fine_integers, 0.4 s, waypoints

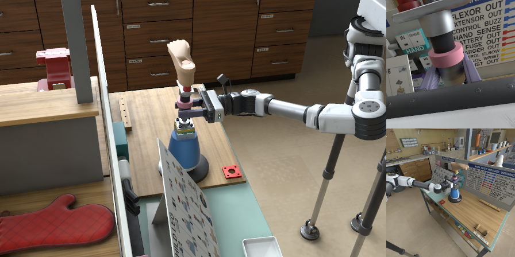R 866 63 1058, 100 0 0, 0 -100 -2, 39. Base. Camera 1105 1154 1865, -20 -76 -62, -97 23 3
86649,6280,105826,-22107,152,-22151,3890,0,0,0

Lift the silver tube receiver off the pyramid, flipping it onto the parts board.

86649,6280,107626,-22152,50,-22211,2933,-33,-43,0
